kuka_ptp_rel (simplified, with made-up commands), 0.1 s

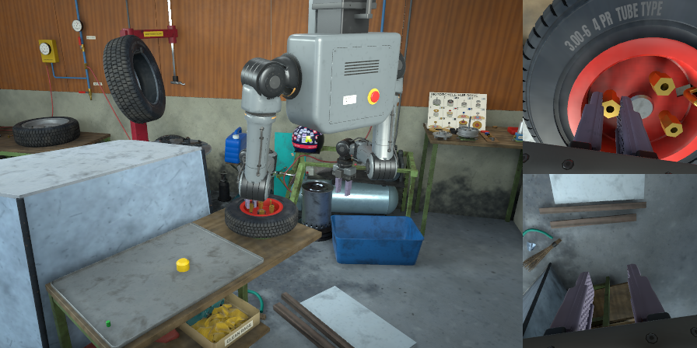R joints -14 -9 32 106 -52 -90 -81, 299 -340 112, 1 0 -100, -98 -18 -1, 40. L joints 4 4 -41 92 66 -96 140, 375 97 130, 0 0 -100, -25 -97 0, 19. Torso joints 642. Base. Camera -940 876 837, 79 -50 -35, -54 -84 -1

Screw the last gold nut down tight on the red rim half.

L: PTP_REL {A1 -0.38, A2 -0.65, A3 0.83, A4 -0.51, A5 -0.23, A6 0.83, A7 -0.60}
L: GRIP(0.4)
